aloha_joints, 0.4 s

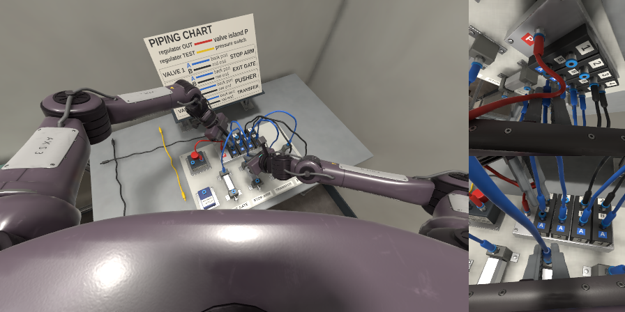R joints 40 53 -86 114 -7 -34 -116, 448 -57 938, 54 45 -71, 64 -77 0, 11. L joints 75 21 -105 62 -50 34 26, 520 14 942, -22 -60 -77, 94 -35 0, 11. Torso joints 873. Base. Head 0 62. Camera 120 -1 1565, 47 0 -88, 0 -100 0
[1.314, 0.374, -1.833, 1.078, -0.864, 0.589, 0.453, 0.10, 0.697, 0.934, -1.500, 1.997, -0.126, -0.595, -2.026, 0.10, 0.873, 0.000, 0.000, 0.000, 0.001, 1.081]

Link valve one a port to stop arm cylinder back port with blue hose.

[1.307, 0.369, -1.838, 1.063, -0.859, 0.596, 0.443, 0.00, 0.693, 0.923, -1.504, 1.983, -0.115, -0.592, -2.033, 0.00, 0.873, 0.000, 0.000, 0.000, -0.001, 1.082]
